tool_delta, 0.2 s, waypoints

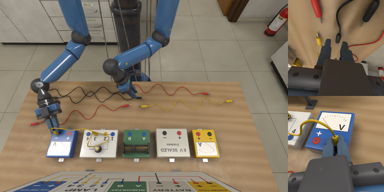R -425 711 203, 30 49 -82, -94 0 -35, 11. L -52 724 412, 42 90 -11, 4 10 99, 23. Base. Camera 1577, 0 88 48, 100 0 0

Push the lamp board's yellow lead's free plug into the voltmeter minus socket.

R498502498499500500512 L497503524491494499500 B500500500
